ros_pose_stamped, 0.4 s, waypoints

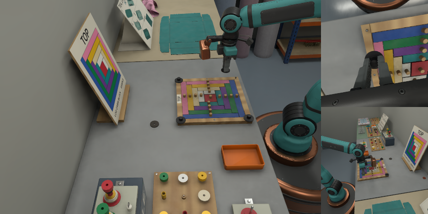R 417 -102 87, 0 0 -100, -8 100 0, 15. Camera 638 907 767, 7 -74 -67, -100 -3 -6
pose: {position: {x: 0.4166, y: -0.1016, z: 0.0867}, orientation: {x: -0.042, y: 0.999, z: 0.002, w: 0.001}}
gripper: {position: 0.0148}

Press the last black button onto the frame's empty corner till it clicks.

pose: {position: {x: 0.3620, y: -0.1105, z: 0.0544}, orientation: {x: -0.042, y: 0.999, z: 0.001, w: -0.001}}
gripper: {position: 0.0000}
